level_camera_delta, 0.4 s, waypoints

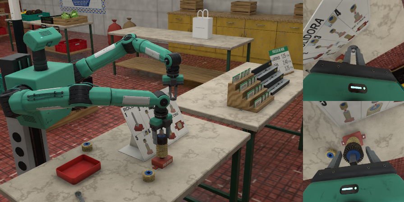R 27 777 1469, 1 100 1, 74 -1 68, 77. L 99 652 1720, 0 100 0, 100 0 0, 16. Base. Camera 919, -1 36 93, 100 3 0

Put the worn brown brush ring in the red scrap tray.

R500495500500500500475 L500500500500500500484 B500500500
